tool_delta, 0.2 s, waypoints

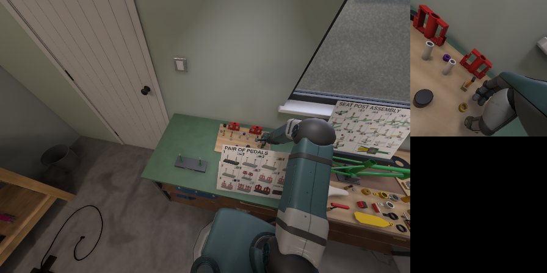R 407 804 558, -1 100 -3, 34 4 94, 33, tips 15 23 124, 24 71 125, 6 71 125. Base. Head 25 52. Camera 858, 0 79 62, 100 0 0

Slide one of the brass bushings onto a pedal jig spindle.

R500503500499500500501t499500500i500500500m500500500 B501500499
